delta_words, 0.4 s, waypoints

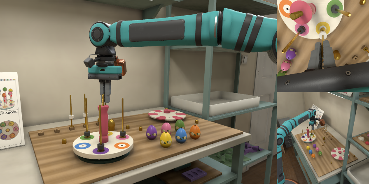R -118 141 723, -1 100 0, -97 -1 25, 5. Base. Camera 318, 0 16 99, 100 -1 0

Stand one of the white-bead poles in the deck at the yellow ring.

R right 1 down 5 away 1 tipaway 0 close 5
